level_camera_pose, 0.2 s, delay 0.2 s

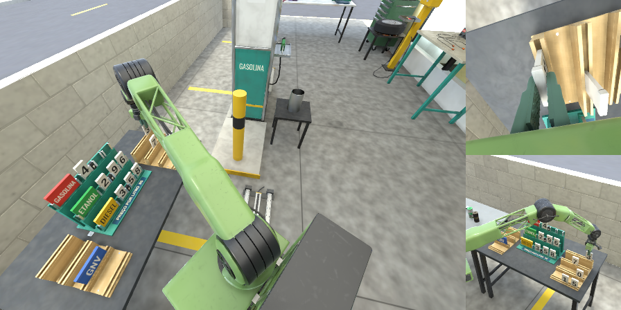R -595 830 981, 0 100 -1, 98 0 -22, 12. Base. Camera 966, 0 75 66, 100 0 0
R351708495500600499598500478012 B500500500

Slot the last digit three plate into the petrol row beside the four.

R349692485500600499598500478007
